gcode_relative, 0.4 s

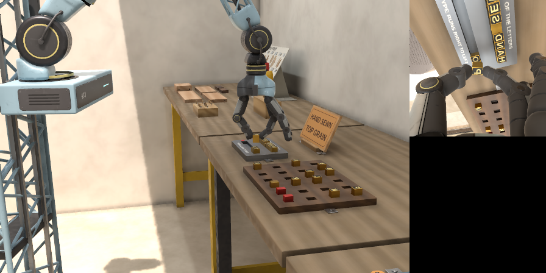R 638 132 64, 0 -1 -100, 100 -6 0, 15, tips 0 -21 175, 30 97 176, 0 17 178, -30 95 176. Camera 629 -1322 402, -10 97 -23, 99 9 -3

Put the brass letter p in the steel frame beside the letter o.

G91 G1 X-8.8 Y24.1 Z-14.6 A0.1 B-0.1 C16.4 S0.5
